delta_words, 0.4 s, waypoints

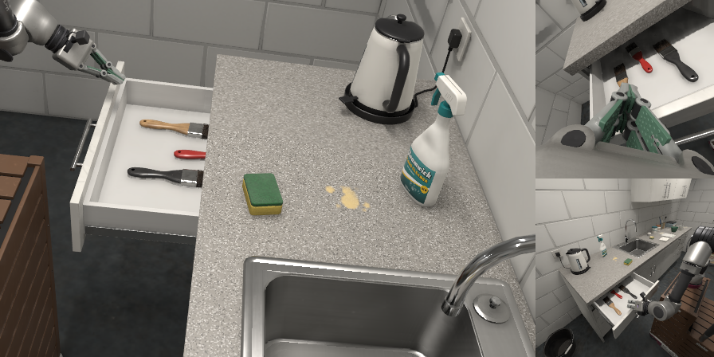R -249 881 1420, 82 57 6, -37 61 -70, 0. Camera 1186, 9 62 78, 99 -14 0

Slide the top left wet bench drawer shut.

R left 57 down 35 away 22 tipaway 14 cw 12 tipleft 1
